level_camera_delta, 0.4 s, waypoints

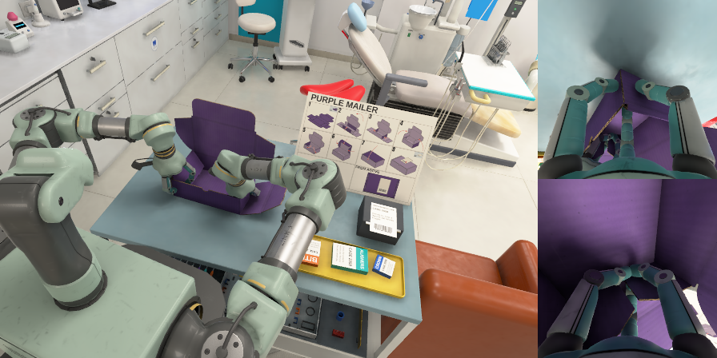R -6 795 759, 19 87 45, 75 -42 50, 1, tips 0 -1 143, 6 8 146, -7 13 145. L -225 763 750, 9 98 15, -70 -5 71, 34, tips 0 22 146, 20 -11 146, -26 -16 146. Base. Camera 809, 6 69 72, 100 -9 0

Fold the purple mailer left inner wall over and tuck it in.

R505518497498500501500t500505498i490490494m510487494 L499506500501501502466t500478489i475515485m525515487 B500500500
